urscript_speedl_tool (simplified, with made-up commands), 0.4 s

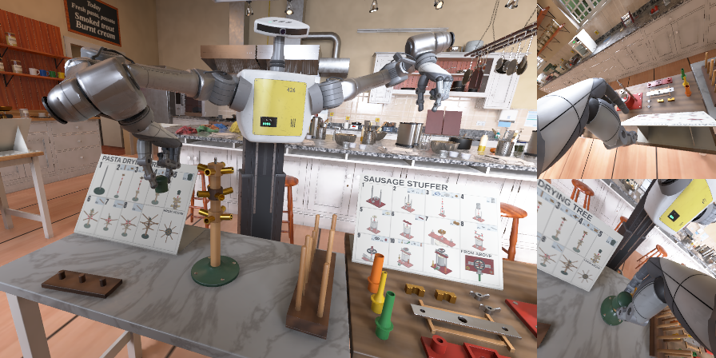R -249 180 581, 2 100 0, 39 -1 92, 16, tips 15 28 134, 16 70 135, 7 49 68, -11 46 60. L 529 -33 867, 0 100 0, -26 0 97, 24, tips 14 -23 134, 17 -78 135, 7 -47 80, -11 -43 71. Base. Camera 471, 2 27 96, 100 -6 0

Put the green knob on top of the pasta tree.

right: speedl(in_tool([-0.122, 0.123, -0.169, 0.01, 0.01, 0.42]), a=5)
right: rq_move(254)
right: set_thumb([0.000, 0.000, 0.000])
right: set_index([0.000, 0.000, 0.000])
right: set_middle([0.000, 0.000, 0.000])
right: set_ring([0.000, 0.000, 0.000])
left: speedl(in_tool([-0.001, 0.000, 0.000, 0.00, 0.00, 0.00]), a=5)
left: rq_move(196)
left: set_thumb([0.000, 0.000, 0.000])
left: set_index([0.000, 0.000, 0.000])
left: set_middle([0.000, 0.000, 0.000])
left: set_ring([0.000, 0.000, 0.000])
set_base([0.000, 0.000, 0.000])
